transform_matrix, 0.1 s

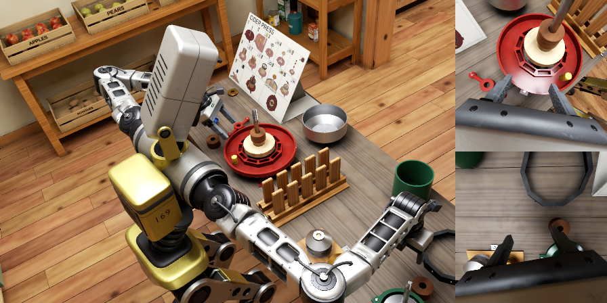R 378 -508 100, 14 1 -99, 7 -100 0, 76. L 353 211 111, 31 -49 -82, -85 -53 0, 76. Base. Camera -253 -817 1139, 36 63 -69, 78 -61 -16
right matrix: 0.988 0.066 0.143 0.378 0.065 -0.998 0.013 -0.508 0.143 -0.003 -0.990 0.100; gripper: 0.076
left matrix: 0.433 -0.846 0.312 0.353 -0.691 -0.533 -0.488 0.211 0.579 -0.004 -0.815 0.111; gripper: 0.076
base: 0.000 0.000 0.000

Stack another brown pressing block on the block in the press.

right matrix: 0.987 0.068 0.144 0.378 0.066 -0.998 0.013 -0.508 0.144 -0.003 -0.990 0.100
left matrix: 0.481 -0.807 0.343 0.336 -0.662 -0.591 -0.461 0.252 0.575 -0.006 -0.818 0.091
